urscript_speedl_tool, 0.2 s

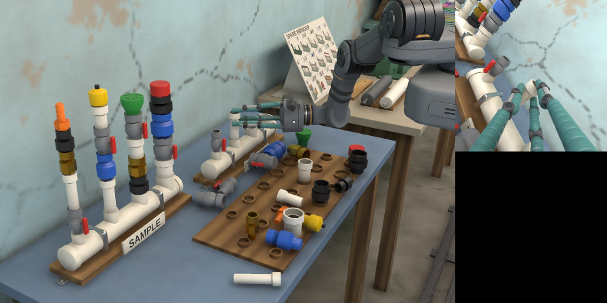R 27 582 1461, -100 4 0, -4 -100 1, 31. Base. Camera 1504, 0 43 90, 100 0 0

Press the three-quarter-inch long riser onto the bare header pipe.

speedl(in_tool([-0.004, 0.008, 0.000, 0.06, -0.03, 0.00]), a=5)
rq_move(255)
set_base([0.000, 0.000, 0.00])
